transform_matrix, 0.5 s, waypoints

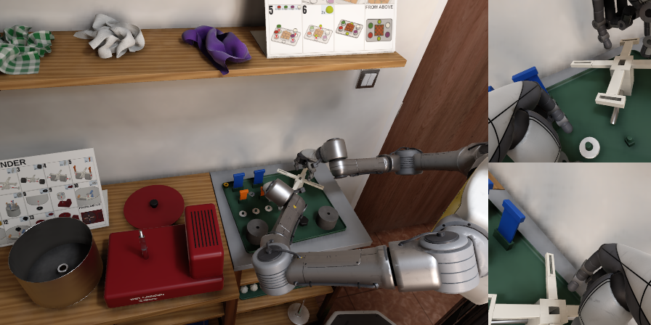R 640 -146 918, -1 -1 -100, 96 -26 0, 37, tips 13 14 134, 16 88 136, 7 47 80, -11 44 72. L 638 17 862, -13 -22 -97, -87 50 0, 25, tips 14 -22 134, 16 -80 136, 7 -47 80, -11 -44 71. Base. Camera 176 842 1915, 46 -58 -67, -74 -67 7
right matrix: 0.263 0.965 -0.005 0.640 0.965 -0.263 -0.005 -0.146 -0.006 -0.004 -1.000 0.918; gripper: 0.037; thumb: 0.013 0.014 0.134; index: 0.016 0.088 0.136; middle: 0.007 0.047 0.080; ring: -0.011 0.044 0.072
left matrix: -0.481 -0.867 -0.130 0.638 -0.838 0.498 -0.223 0.017 0.259 0.002 -0.966 0.862; gripper: 0.025; thumb: 0.014 -0.022 0.134; index: 0.016 -0.080 0.136; middle: 0.007 -0.047 0.080; ring: -0.011 -0.044 0.071
base: 0.000 0.000 0.000

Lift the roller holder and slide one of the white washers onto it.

right matrix: 0.264 0.965 -0.001 0.644 0.965 -0.264 0.002 -0.142 0.002 -0.002 -1.000 0.909; gripper: 0.038; thumb: 0.012 0.014 0.134; middle: 0.007 0.047 0.081
left matrix: -0.482 -0.867 -0.129 0.638 -0.838 0.499 -0.223 0.017 0.258 0.001 -0.966 0.863; index: 0.017 -0.080 0.135; middle: 0.007 -0.047 0.081; ring: -0.011 -0.044 0.072
